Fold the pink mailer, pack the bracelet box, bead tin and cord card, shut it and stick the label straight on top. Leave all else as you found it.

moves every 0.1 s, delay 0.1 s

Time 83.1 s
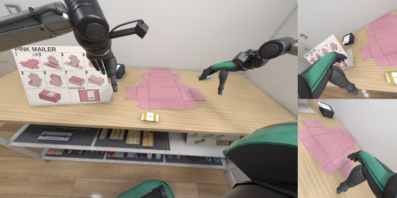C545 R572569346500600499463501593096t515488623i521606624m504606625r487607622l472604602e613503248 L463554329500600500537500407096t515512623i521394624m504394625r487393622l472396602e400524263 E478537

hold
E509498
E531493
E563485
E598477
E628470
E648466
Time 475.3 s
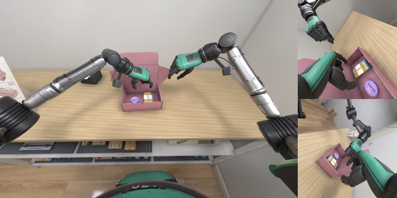C548 R526574351472591531405479476022t515520624i515572625m506543573r490540565l478539559e594570278 L484588351502596529400504492046t515495624i515412626m506456572r490459563l478460556e402557283 E496543

R501500499500500500500 L439480491503506493500r500500502e460494467
L438481492503507493500r500500502l500500501e464494466
R500499500 L438481492504507493500r500500502l500500501
L438481493504507493500
L442482493503506493500r500501501
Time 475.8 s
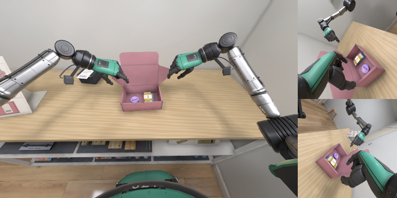C548 R526574351472591532405479475026t515518624i515575625m506543574r490540566l478539559e594570278 L455578347516593534401516504046t515495624i515412626m506456574r490459566l478460558e384554267 E496543

L461488495502504496500l501501501
hold
hold
L501501501
hold
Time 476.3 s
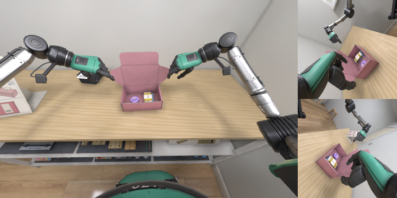C548 R526574351472591532405479475026t515518624i515575625m506543574r490540566l478539559e594570278 L442573345522591536403520509046t515495624i515412626m506456574r490460566l479461559e378553259 E496543

hold
hold
hold
R500500500 L500501500
hold
hold
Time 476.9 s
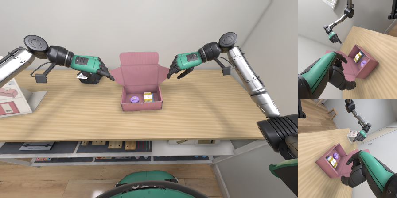C548 R526574351472591532405479475026t515518624i515575625m506543574r490540566l478539559e594570278 L442574345522591535403520509046t515495624i515412626m506456574r490460566l479461559e378553259 E496543

hold
R497496510503495504500 L500496510503505496500t500497500i500501500
R496493521506491507500 L500493521507509493500t500491500i500507500
R495492528507488509500 L500491529509512492500t500488500i500510500
R495493529507488509500 L500492530509512492500t500490500i500510500
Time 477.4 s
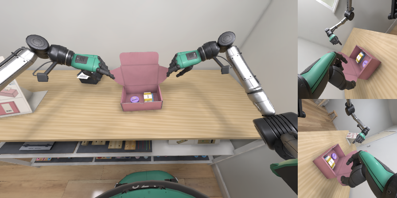C548 R525572355466588533408476469026t515518624i515575625m506543574r490540566l478540559e591570281 L442572349529588538404525516042t515492624i515414626m506456574r490460566l479461559e381555263 E496543

R495492528507488510500 L501491528509512492500t500499500i500501500
R496492527508489510500 L501491527509511492500t500494499i501506499m500500498r500499498l500500499e524497527
R495492527508489509500 L501491528510511492500t500499500i500503500m500501500r499500500l500499500e526492529
R495492526508489508500 L501492526509511493500i500505500
R496495517505493505500 L501496517506507496500t500495500i500508499m500500499r500500498l500500499
